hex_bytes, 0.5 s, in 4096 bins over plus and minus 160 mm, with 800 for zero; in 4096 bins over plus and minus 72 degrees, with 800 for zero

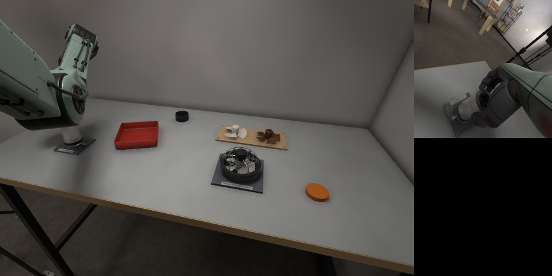R -490 328 641, 0 100 1, -95 1 -31, 60, tips 20 16 149, 31 95 150, 8 95 150, -13 48 79. Base. Camera 1312, 1 54 84, 100 -1 0

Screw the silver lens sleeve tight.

8107FF7F77FA80369A7AF800800800800800800800800800800800800800800800
